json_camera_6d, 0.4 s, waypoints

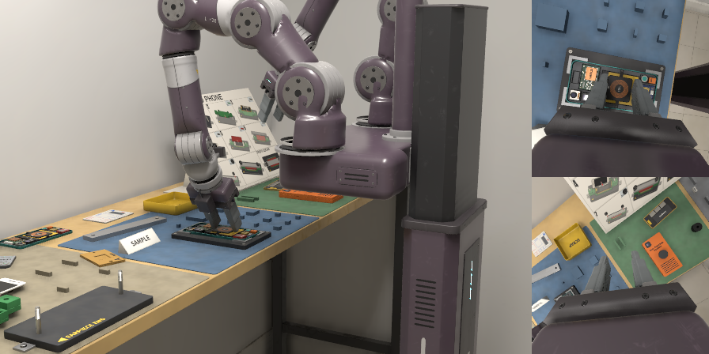R 12 -157 1879, -32 75 58, 81 -11 58, 39. L -88 100 1626, 25 72 65, 88 11 -46, 43. Base. Camera 455, 0 -98 -20
{"right": {"position": [0.012, -0.157, 1.879], "rotation": [-0.501, -0.651, 0.570, 0.806, -0.111, 0.581], "gripper": 0.039}, "left": {"position": [-0.088, 0.100, 1.626], "rotation": [0.397, -0.689, 0.606, 0.883, 0.105, -0.458], "gripper": 0.043}, "base": [0.000, 0.000, 0.000]}

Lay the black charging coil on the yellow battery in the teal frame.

{"right": {"position": [0.012, -0.157, 1.879], "rotation": [-0.501, -0.652, 0.570, 0.806, -0.111, 0.581], "gripper": 0.039}, "left": {"position": [-0.088, 0.098, 1.625], "rotation": [0.396, -0.688, 0.608, 0.883, 0.105, -0.458], "gripper": 0.058}, "base": [0.000, 0.000, 0.000]}
